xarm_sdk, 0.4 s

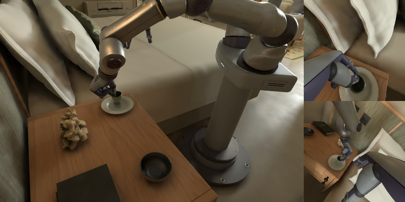R 547 157 235, 0 0 -100, 73 68 0, 106, tips 16 -12 136, 28 115 137, 6 116 138, -18 116 134. L 635 324 58, -28 -35 -89, -96 9 27, 0, tips 16 -45 136, 23 -58 137, 5 -33 82, -11 -28 71. Camera 418 939 487, 6 -81 -58, -99 -10 4
right.set_servo_cartesian([547.2, 157.5, 234.6, 180.0, 0.0, 132.7])
right.set_gripper_position(850)
right.move_thumb(16.4, -12.1, 135.7)
right.move_index(28.4, 114.7, 137.3)
right.move_middle(5.5, 115.8, 137.9)
right.move_ring(-17.6, 115.8, 133.9)
left.set_servo_cartesian([635.4, 324.0, 58.4, 163.3, -21.3, -89.4])
left.set_gripper_position(0)
left.move_thumb(16.2, -44.7, 136.5)
left.move_index(23.0, -57.7, 137.3)
left.move_middle(5.5, -33.2, 81.5)
left.move_ring(-11.0, -28.0, 70.6)

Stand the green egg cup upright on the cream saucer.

right.set_servo_cartesian([547.3, 157.7, 234.6, 180.0, 0.0, 132.7])
left.set_servo_cartesian([634.7, 324.6, 54.3, 163.0, -21.2, -89.2])
left.move_thumb(18.3, -54.8, 133.5)
left.move_index(22.0, -47.8, 133.3)
left.move_middle(5.5, -32.5, 79.1)
left.move_ring(-10.9, -27.8, 71.0)
